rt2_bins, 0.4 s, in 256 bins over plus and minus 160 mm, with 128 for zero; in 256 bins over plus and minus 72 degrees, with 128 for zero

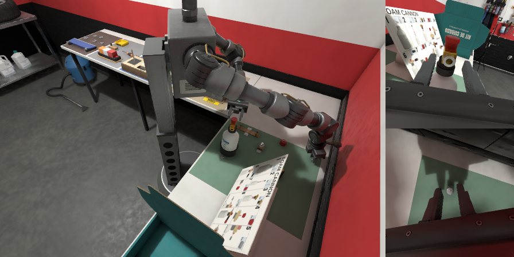R 692 -339 27, 27 -4 -96, -15 -99 0, 26. L 263 -170 223, -40 -92 0, -92 40 0, 48. Base. Camera -10 -865 907, 5 68 -73, 100 -9 -1

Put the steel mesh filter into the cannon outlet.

0 129 128 126 128 128 128 195 128 128 128 128 128 128 145 128 128 128
